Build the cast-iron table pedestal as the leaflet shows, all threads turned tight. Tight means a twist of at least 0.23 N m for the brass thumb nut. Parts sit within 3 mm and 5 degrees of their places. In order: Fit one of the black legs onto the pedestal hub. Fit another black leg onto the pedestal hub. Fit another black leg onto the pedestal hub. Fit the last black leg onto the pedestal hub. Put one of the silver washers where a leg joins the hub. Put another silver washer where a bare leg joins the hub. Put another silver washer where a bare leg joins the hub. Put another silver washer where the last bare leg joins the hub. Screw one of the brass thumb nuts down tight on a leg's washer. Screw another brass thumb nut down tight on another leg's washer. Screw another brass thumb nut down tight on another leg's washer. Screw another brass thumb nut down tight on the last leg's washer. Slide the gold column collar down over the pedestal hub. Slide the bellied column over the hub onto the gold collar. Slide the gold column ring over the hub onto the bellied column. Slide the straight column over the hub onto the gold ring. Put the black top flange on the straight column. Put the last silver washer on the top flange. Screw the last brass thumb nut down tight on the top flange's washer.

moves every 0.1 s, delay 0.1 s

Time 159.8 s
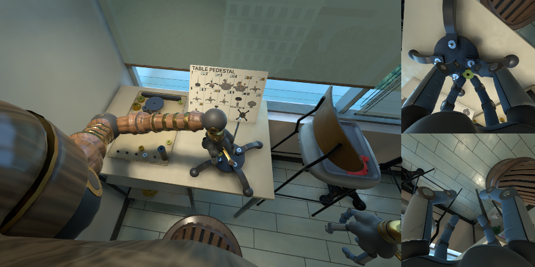C557 R637690259500600500405500531080t500450679i550500679m500550679r450500679e654571169 L520679343515599508466512407024t500522679i522500679m500479678r479500679e408630345

L498515501499500498500
L498515500
L498511499
L499507499
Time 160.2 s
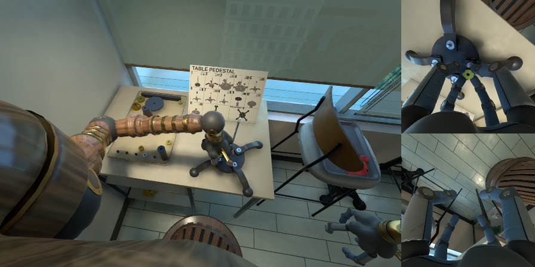C557 R637690259500600500405500531080t500450679i550500679m500550679r450500679e654571169 L520684343517598507466512407024t500522679i522500679m500479678r479500679e405632343

L499503500
hold
L498500500
L498501499
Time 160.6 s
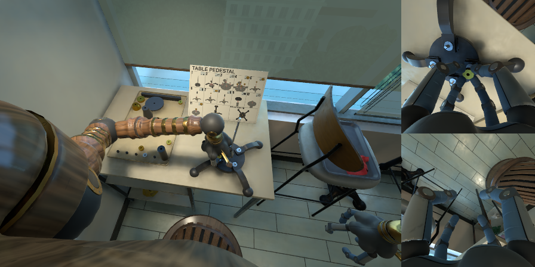C557 R637690259500600500405500531080t500450679i550500679m500550679r450500679e654571169 L520687343517598507466512407024t500522679i522500679m500479678r479500679e405633342

L498501498
L499500498
L500500499t500492496i488502494m502509496r512500494
L500501500
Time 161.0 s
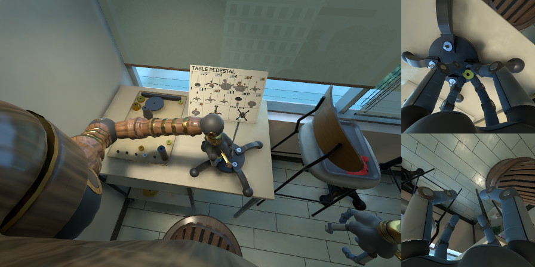C557 R637690259500600500405500531080t500450679i550500679m500550679r450500679e654571169 L520687343517598507466512407024t500522679i522500679m500479678r479500679e405633342

L499501501
hold
L498500501
L498501500
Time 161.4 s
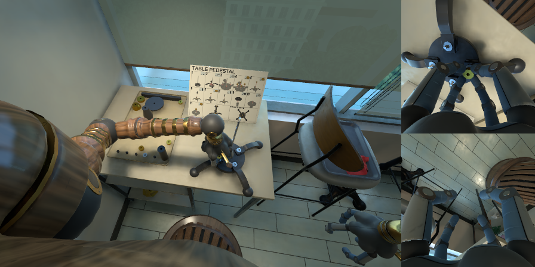C557 R637690259500600500405500531080t500450679i550500679m500550679r450500679e654571169 L520688343517598506466512407024t500522679i522500679m500479678r479500679e405633342

L498501499
L499502499
L499502499
hold
